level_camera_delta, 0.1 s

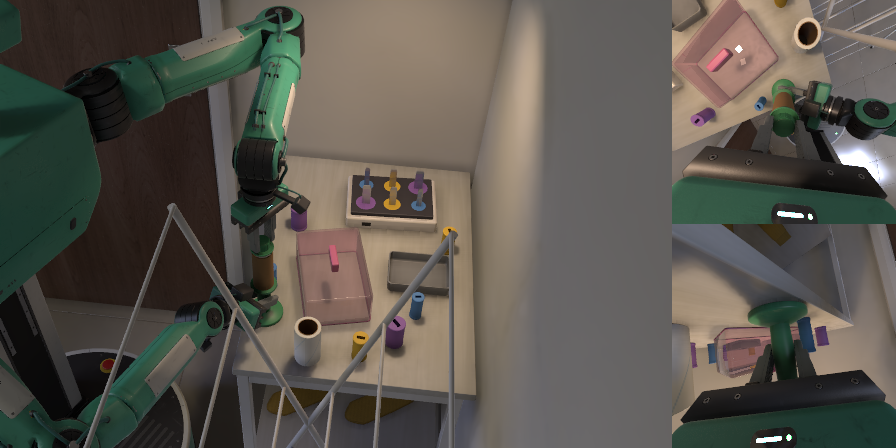R -107 1280 1030, 55 48 69, -78 0 63, 29. L -108 1100 1025, 0 100 0, -65 0 -76, 31. Base. Camera 1334, 2 72 70, 100 -3 0

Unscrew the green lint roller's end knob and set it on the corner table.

R500500500500500500472 L500499500500446500470 B500500500
